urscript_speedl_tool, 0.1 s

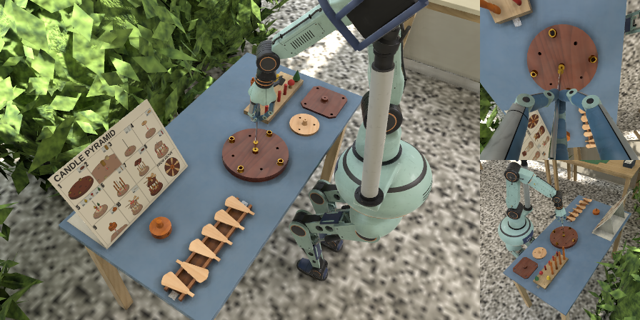R 73 975 1033, -7 100 1, 22 2 -97, 1, tips 0 -9 146, 5 3 145, -9 6 146. Base. Camera 1186, 1 76 65, 100 -1 0

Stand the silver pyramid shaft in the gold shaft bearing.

speedl(in_tool([0.000, 0.000, 0.000, 0.00, 0.00, 0.00]), a=5)
rq_move(255)
set_thumb([0.000, 0.000, 0.000])
set_index([0.000, 0.000, 0.000])
set_middle([0.000, 0.000, 0.000])
set_base([0.000, 0.000, 0.00])
